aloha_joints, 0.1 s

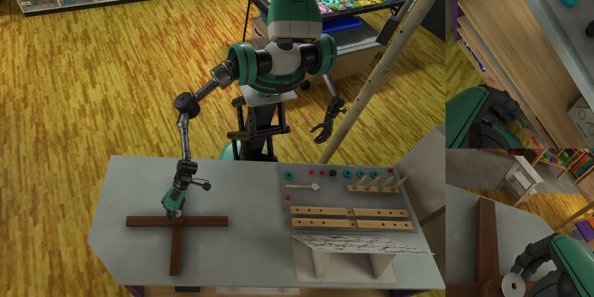R joints 31 63 -18 71 39 -65 43, 521 -617 946, 0 -1 -100, 69 -72 1, 26, tips 15 26 124, 23 68 125, 6 66 125, -10 43 56, -22 42 51. L joints -55 26 22 134 67 -53 62, 238 215 860, 12 -90 -41, -58 -40 71, 56, tips 15 -11 124, 21 -82 125, 4 -83 125, -12 -82 121, -28 -85 109. Torso joints 323. Base. Camera 1022 -663 2077, -55 23 -80, 29 95 8
[-0.954, 0.453, 0.376, 2.343, 1.163, -0.930, 1.074, 0.59, 0.015, -0.011, 0.124, 0.021, -0.082, 0.125, 0.004, -0.083, 0.125, -0.012, -0.082, 0.121, -0.028, -0.085, 0.109, 0.542, 1.095, -0.320, 1.247, 0.679, -1.127, 0.744, 0.27, 0.015, 0.026, 0.124, 0.023, 0.068, 0.125, 0.006, 0.066, 0.125, -0.010, 0.043, 0.056, -0.022, 0.042, 0.051, 0.323, 0.000, 0.000, 0.000]

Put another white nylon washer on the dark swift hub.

[-0.954, 0.453, 0.376, 2.343, 1.162, -0.929, 1.074, 0.58, 0.015, -0.012, 0.124, 0.021, -0.083, 0.125, 0.004, -0.082, 0.125, -0.012, -0.082, 0.121, -0.028, -0.085, 0.109, 0.541, 1.092, -0.321, 1.244, 0.677, -1.124, 0.745, 0.12, 0.016, 0.038, 0.122, 0.023, 0.061, 0.123, 0.007, 0.061, 0.124, -0.011, 0.043, 0.056, -0.022, 0.042, 0.051, 0.323, 0.000, 0.000, 0.000]
